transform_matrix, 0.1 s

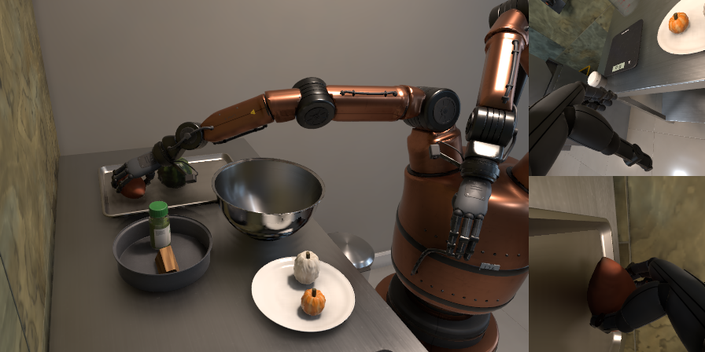R 415 -832 34, -15 -53 -84, 86 -49 15, 56, tips 13 8 105, 18 76 106, 4 78 105, -10 75 102. L 422 -78 140, 0 0 -100, -100 0 0, 81, tips 13 10 103, 18 -89 104, 3 -89 105, -11 -90 102. Camera 1158 -184 590, -82 -32 -47, -39 92 6
right matrix: 0.485 0.861 -0.154 0.415 0.697 -0.487 -0.526 -0.832 -0.528 0.148 -0.836 0.034; gripper: 0.056; thumb: 0.013 0.008 0.105; index: 0.018 0.076 0.106; middle: 0.004 0.078 0.105; ring: -0.010 0.075 0.102
left matrix: 0.000 -1.000 0.000 0.422 -1.000 0.000 0.001 -0.078 -0.001 0.000 -1.000 0.140; gripper: 0.081; thumb: 0.013 0.010 0.103; index: 0.018 -0.089 0.104; middle: 0.003 -0.089 0.105; ring: -0.011 -0.090 0.102

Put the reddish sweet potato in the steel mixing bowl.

right matrix: 0.486 0.861 -0.154 0.417 0.697 -0.487 -0.526 -0.827 -0.528 0.148 -0.836 0.049; gripper: 0.041; thumb: 0.014 0.029 0.102; index: 0.017 0.062 0.105; middle: 0.004 0.072 0.105; ring: -0.010 0.071 0.102
left matrix: 0.000 -1.000 0.000 0.422 -1.000 0.000 0.000 -0.077 0.000 0.000 -1.000 0.140
